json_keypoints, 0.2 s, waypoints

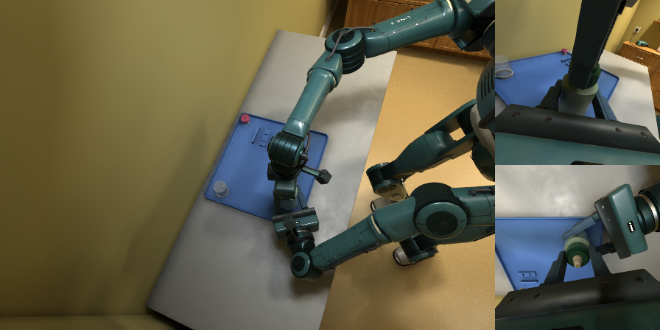R 568 -48 112, 1 1 -100, 40 92 1, 41. L 569 -53 64, -8 -97 -22, -100 8 0, 53. Base. Camera 648 237 886, 0 -44 -90, -96 26 -13
{"right": {"points": [567.2, -49.6, 232.1, 555.9, -76.1, 111.7, 580.2, -20.4, 112.5]}, "left": {"points": [578.4, 63.7, 89.5, 532.8, -50.3, 63.4, 605.5, -56.0, 63.6]}, "base": [0.0, 0.0, 0.000]}

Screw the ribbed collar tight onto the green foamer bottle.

{"right": {"points": [568.2, -49.5, 232.1, 547.9, -65.5, 112.0, 589.3, -32.6, 112.3]}, "left": {"points": [578.0, 63.8, 89.0, 536.5, -50.3, 62.5, 600.8, -55.5, 62.7]}, "base": [0.0, 0.2, 0.000]}
